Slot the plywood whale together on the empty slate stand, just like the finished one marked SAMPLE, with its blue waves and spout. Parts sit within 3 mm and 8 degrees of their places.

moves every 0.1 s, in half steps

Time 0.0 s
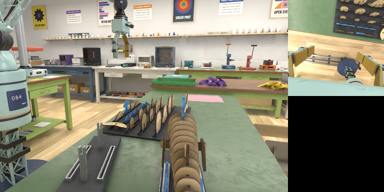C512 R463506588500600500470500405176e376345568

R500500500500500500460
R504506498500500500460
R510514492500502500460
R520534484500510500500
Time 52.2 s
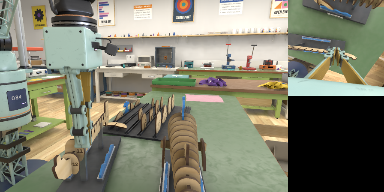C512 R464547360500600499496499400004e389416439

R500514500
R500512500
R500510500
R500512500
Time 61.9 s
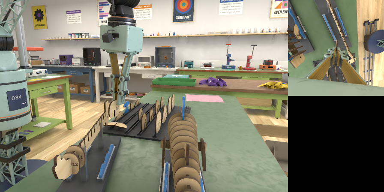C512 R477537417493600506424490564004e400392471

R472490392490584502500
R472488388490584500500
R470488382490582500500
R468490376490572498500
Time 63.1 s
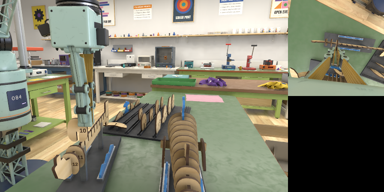C512 R464537367500600500504500600004e388406444

hold
hold
hold
hold
R502502500500500498500
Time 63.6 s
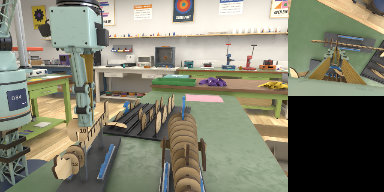C512 R464536367500600500504500600004e388406444

R502506500
R502508500
R500510500
R500510500
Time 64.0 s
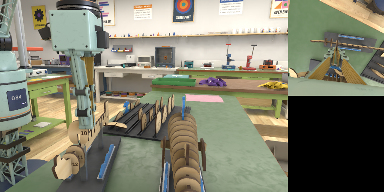C512 R464538367500600500504500600004e388406444

R500512500
R500512500
R500512500
R500512500
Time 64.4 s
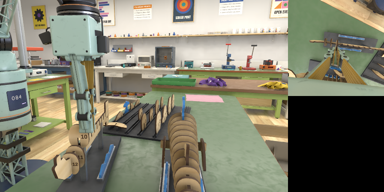C512 R464541367500600500504500600004e388407443

R500512500
R500512500
R500512500
R500512500
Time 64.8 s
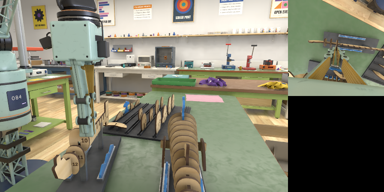C512 R464543367500600500504500600004e389409443

R500512500
R500510500
R500512500
R500512500
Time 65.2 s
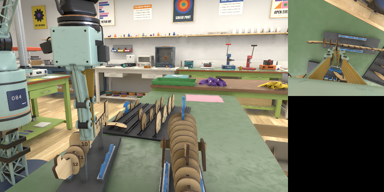C512 R464545367500600500504500600004e389410443

R500512500
R500510500
R500510500
R502510500
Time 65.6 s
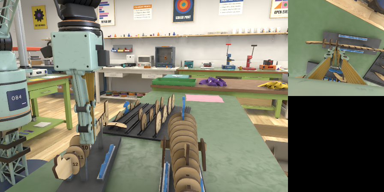C512 R464548367500600500504500600004e389411442

R502512500
R500512500
R500512500
hold
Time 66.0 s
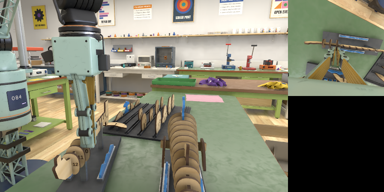C512 R464550367500600500504500600004e390412442

hold
hold
R500502500500500500510
R500502500500500500507
hold
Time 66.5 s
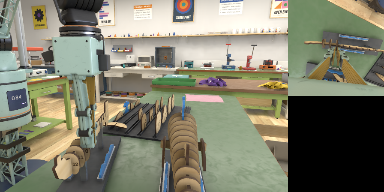C512 R465550367500600500504500600006e390412442

hold
hold
hold
R500494500
R500484500
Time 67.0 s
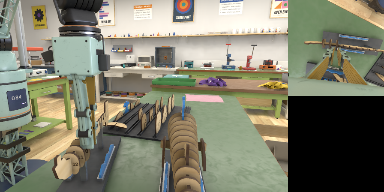C512 R465550367500600500504500600013e390412442

R500468502
R500456502
R506448522
R512446554502498500500
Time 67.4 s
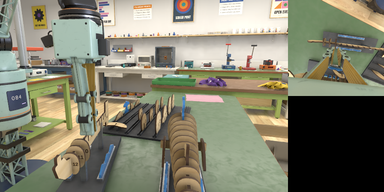C512 R465542369501600500504500600013e389407444

R520460588500492500509
R526480610500484502500
R528504622502474502500
R528516624502464502500
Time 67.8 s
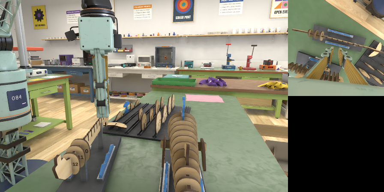C512 R470537390501600499493501600022e391394457

R528520626502456502500
R530522626502454502500
R528522624502454502500
R528520624504454500500
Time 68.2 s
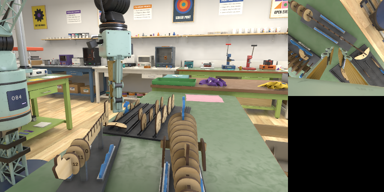C512 R476542420500600499457501590022e397388471

R528520624504454500500
R528524624504454502500
R528524624502454502500
R528522624502454500500
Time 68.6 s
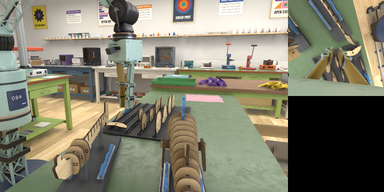C512 R483547446500600499429501571022e403385485

R528520624502456500500
R528520622504456500500
R530522622504456500500
R528524622504460500500
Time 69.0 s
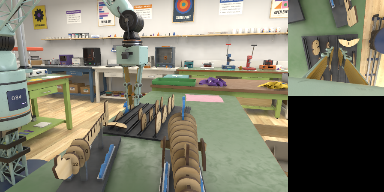C512 R488551469500600499412501548022e409384500

R528524618502468500500
R524524604502478500500
R518524586504488500500
R514526564
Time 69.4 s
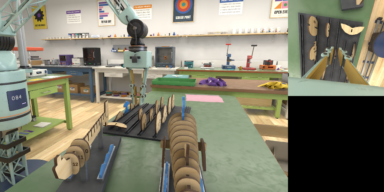C512 R493557493499600499405500531022e414386513

R508526538
R504522516502500498500
R500516502
hold
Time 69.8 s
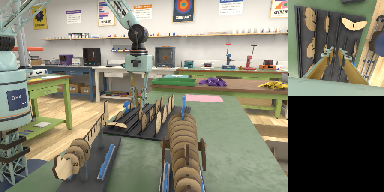C512 R494561496500600499405500531022e417389516

hold
hold
hold
hold
R500510500
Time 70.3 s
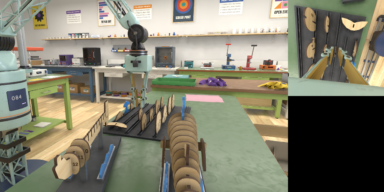C512 R494561496500600500405500531022e417389515

R500520500
R500530500
R500532500
R500528500
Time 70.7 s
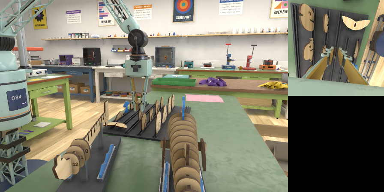C512 R494567496500600500405500531022e419392515

R500520500500500500478
hold
hold
hold
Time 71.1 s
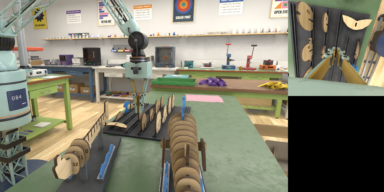C512 R494569496500600500405500531005e420394514

hold
hold
R500498500
R500488500
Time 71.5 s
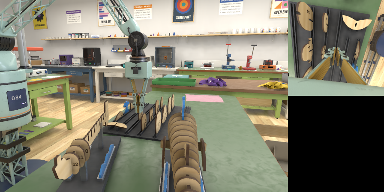C512 R494569496500600500405500531004e420394514

R500474500
R500446498
R500424494
R492412472502498502500
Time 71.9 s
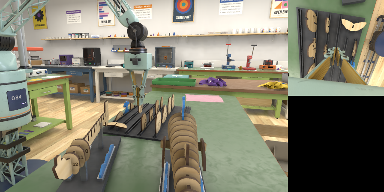C512 R494556495501600500405501531004e416387515

R486418442502496502500
R478438410502484502500
R474458388502470502500
R472476378500452502500
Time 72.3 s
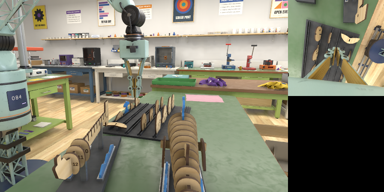C512 R490544479501600501402501519004e407380506

R468482376498440502500
R470484376498434500500
R470484376498434500500
R470484376496432500500
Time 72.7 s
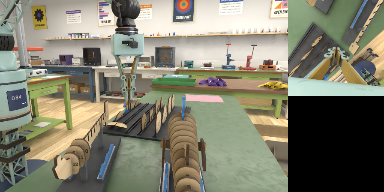C512 R484541453500600502404501473004e402381491

R470484376496432500500
R470486376496432500500
R470488376498432500500
R470486378498432500500
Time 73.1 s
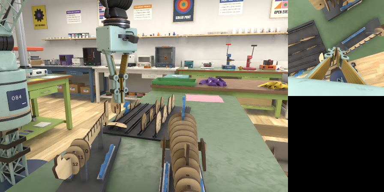C512 R476537423500600502434501425004e397384477

R470484376496432498500
R470484376496434498500
R470486376496436500500
R472490380496444500500
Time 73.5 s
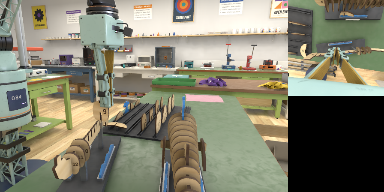C512 R470533397500600502477502403004e391389463

R474490386496454500500
R476494402496470498500
R482500418498484500500
R486508444
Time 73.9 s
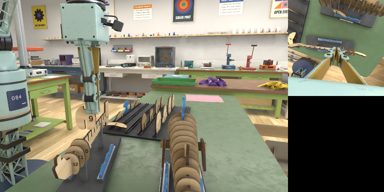C512 R465532378500600502496502400004e388397451

R494516464
R496516484
R500516496
hold
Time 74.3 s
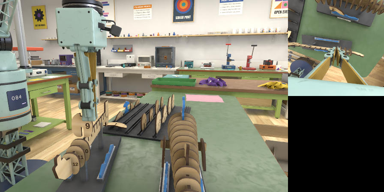C512 R464536375499600501496501400004e388401448

hold
hold
R500500500
hold
R500502500
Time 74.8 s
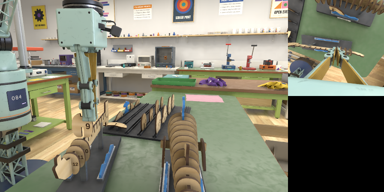C512 R464536375500600501496501400004e388401448

R500504500
R500508500
R500510500498500498500
R500512500
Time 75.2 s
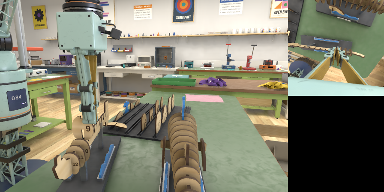C512 R464538375500600500496500400004e388401448

R500512500
R500512498
R500512500
R500510500
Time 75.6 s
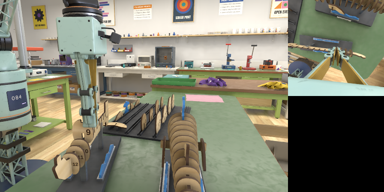C512 R465540375500600500496500400004e388402448

R500512500
R500512500
R500512500
R500512500
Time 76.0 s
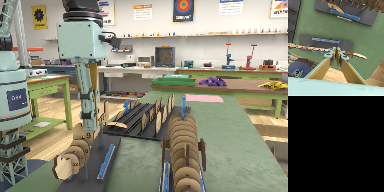C512 R465542374500600500496500400004e389403447

R500512500
R500512500
R500512500
R500512500
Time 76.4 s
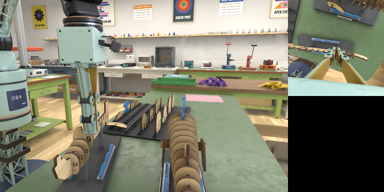C512 R464545374500600500496500400004e389404447

R500512500
R500512500
R500512500
R500510500
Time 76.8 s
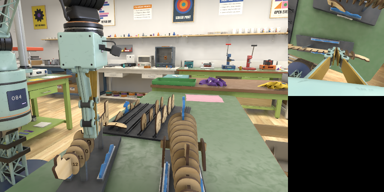C512 R464547374500600500496500400004e390406446

R500510500
R500512500
R500512500
hold
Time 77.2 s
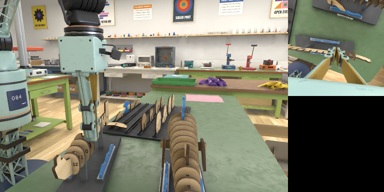C512 R464549374500600500496500400004e390407446

hold
hold
R500500500
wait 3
R500500500500500500510
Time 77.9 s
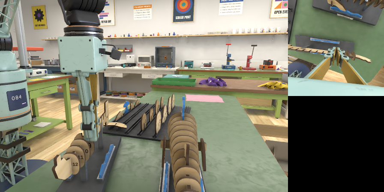C512 R464549375500600500496500400004e390407446

R500500500500500500507
hold
hold
R500496500
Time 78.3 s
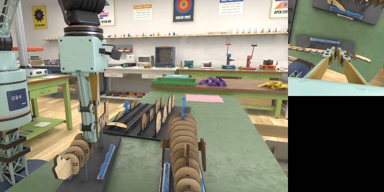C512 R464549375500600500496500400013e390407446

R500488500
R500476500
R500462502
R506452516
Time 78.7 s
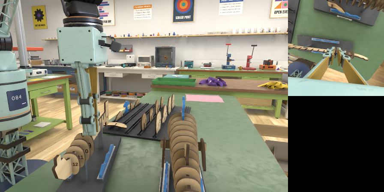C512 R464543375501600500496500400013e389404447

R516448544502502502500
R528456574500508502509
R538476600500520502500
R542498614500534502500
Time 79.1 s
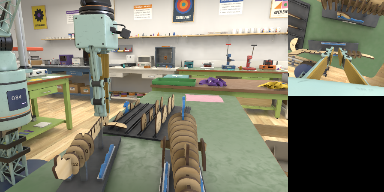C512 R470536389501600499488499401021e391395456

R544514618502548502500
R544518620502558500500
R544520618502564500500
R544522618502566500500
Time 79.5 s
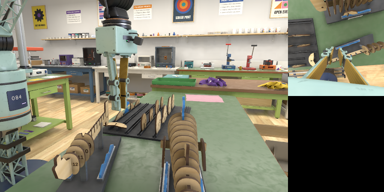C512 R480540417500600499445499417022e398390470

R544522618504566500500
R542520618504564498500
R542522616502564498500
R542522618502564500500
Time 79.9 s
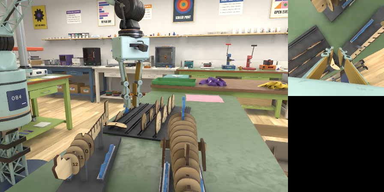C512 R489545442500600499412499452022e405389484

R546522618502564500500
R544520618504566498500
R542522618504566498500
R542522616502562498500
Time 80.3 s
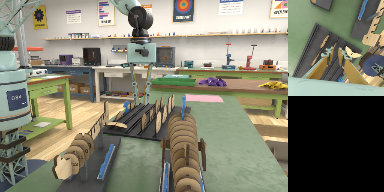C512 R497549463500600499400500492022e412390498

R544524616502556500500
R542524612502548500500
R538524600502534498500
R530524584502518498500
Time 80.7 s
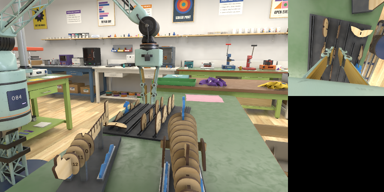C512 R506554487499600499404500527022e419394511

R522524562504508498500
R516526540
R508522518
R502516504
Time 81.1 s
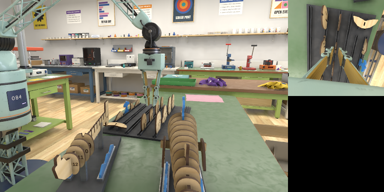C512 R510559496499600500405500531022e423397516

hold
hold
hold
hold
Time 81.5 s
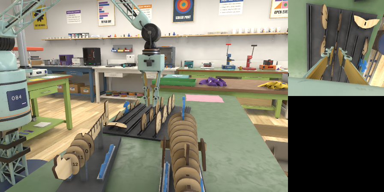C512 R510560496500600500405500531022e423398516

R500508500
R500518500
R500528500
R500530500
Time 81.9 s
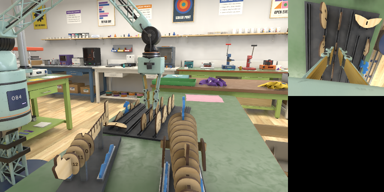C512 R510564496500600500405500531022e424400516

R500524500
R502514500498500498478
R502504500
hold
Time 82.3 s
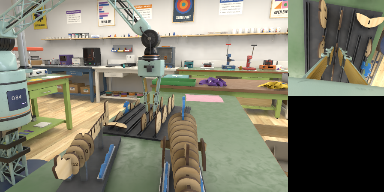C512 R510567496501600500405501531019e425402516

hold
R498500502
hold
R500498500
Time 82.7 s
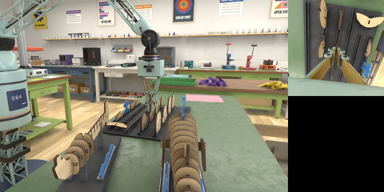C512 R510567496501600500405501531005e425402516

R500488500
R500474500
R500448500
R498426496
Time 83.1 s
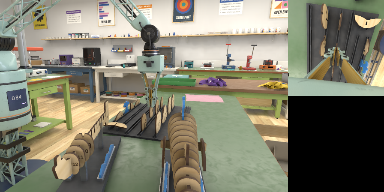C512 R510561496501600499405501531005e423398516

R488412474500498502500
R474416446502494502500
R462436414502484502500
R454458394502470504500
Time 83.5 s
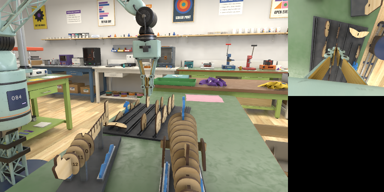C512 R504543483502600500403502522005e414387511

R452474386500454504500
R450482384498440502500
R448482382498434502500
R448484382498434502500
